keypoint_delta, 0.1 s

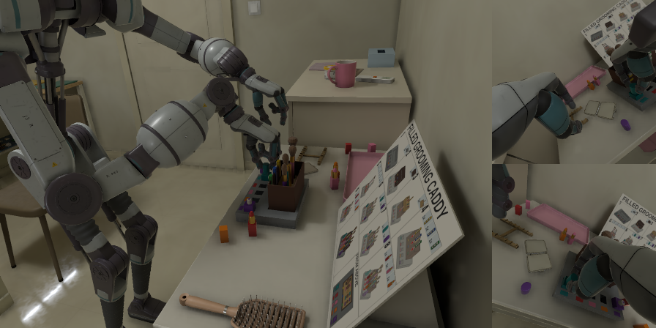R 28 447 913, 5 100 7, 92 -2 -39, 6, tips 22 39 153, 24 75 154, 9 56 79. L 73 374 1095, 20 97 -11, -86 23 46, 18, tips 21 -31 153, 23 -84 154, 9 -54 93. Base. Camera 528, -3 44 90, 100 7 0

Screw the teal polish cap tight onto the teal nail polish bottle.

R499502503509500493496500493t502510497i502491497m500500500 L501500499t500501500i499500500m500500500 B500500500
